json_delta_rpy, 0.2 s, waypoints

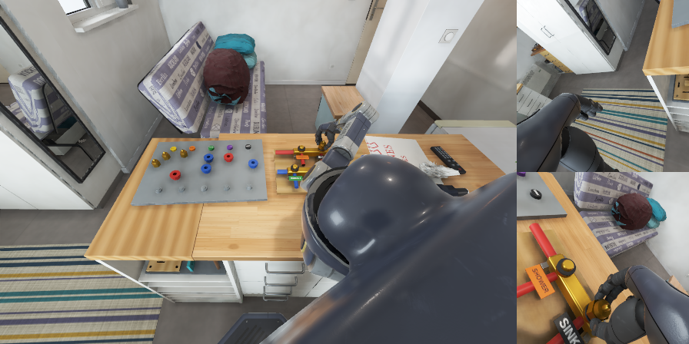R 360 -730 986, -1 0 -100, 95 -31 -1, 23, tips 15 28 124, 24 66 125, 6 66 124, -10 40 63, -21 39 57. L 422 328 1065, 0 0 -100, -100 0 0, 96, tips 15 12 123, 21 -106 124, 4 -106 125, -13 -107 122, -28 -104 102. Base. Head -45 48. Camera 88 -57 1550, 47 -47 -74, -71 -71 0

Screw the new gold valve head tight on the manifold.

{"right": {"position": {"x": 0.9, "y": 0.0, "z": 1.5}, "rotation": {"roll": 0.0, "pitch": 0.0, "yaw": -26.4}, "grip": 0.09, "thumb": {"thumb_x": 2.0, "thumb_y": 15.7, "thumb_z": -4.4}, "index": {"index_x": -1.3, "index_y": -7.4, "index_z": -1.8}, "middle": {"middle_x": -0.1, "middle_y": -5.7, "middle_z": -2.2}, "ring": {"ring_x": 0.0, "ring_y": 0.1, "ring_z": -1.3}, "little": {"little_x": 0.7, "little_y": 1.0, "little_z": -2.5}}, "left": {"position": {"x": 0.2, "y": 0.7, "z": -0.3}, "rotation": {"roll": -0.1, "pitch": -0.1, "yaw": 0.0}}, "base": {"forward": 0.0, "left": -0.2, "turn_left": 0.0}, "head": {"pan": 0.7, "tilt": -0.2}}
